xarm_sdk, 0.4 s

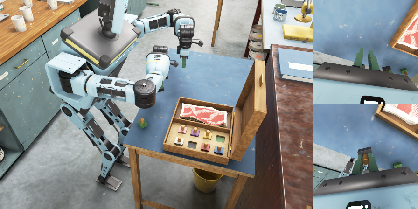R 336 108 122, 0 0 -100, 71 -71 0, 17. L 415 277 177, 0 0 -100, 26 -97 0, 16. Base. Camera 774 -923 996, -30 68 -67, 91 41 0
right.set_servo_cartesian([336.4, 107.7, 122.1, -179.8, 0.1, 44.9])
right.set_gripper_position(131)
left.set_servo_cartesian([414.9, 277.4, 177.0, -179.9, -0.3, 14.9])
left.set_gripper_position(126)
base.move(0.0, 0.0, 0.0)

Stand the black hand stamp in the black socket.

right.set_servo_cartesian([385.4, 63.9, 122.9, -180.0, 0.3, 38.3])
right.set_gripper_position(86)
left.set_servo_cartesian([415.0, 277.4, 177.3, -179.9, -0.3, 14.9])
